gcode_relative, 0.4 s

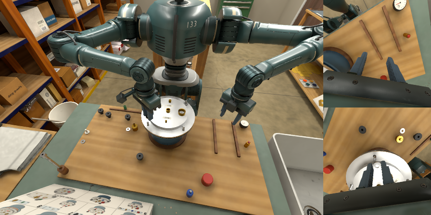R 403 -69 210, 0 0 -100, -64 -77 0, 20. L 336 262 175, 0 0 -100, 65 76 0, 49. Base. Camera 774 51 676, -67 -12 -74, -16 99 -1

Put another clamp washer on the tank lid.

T1 G91 G1 X4.1 Y2.6 Z-0.6 A0.1 B0.1 C-0.6 S12.3
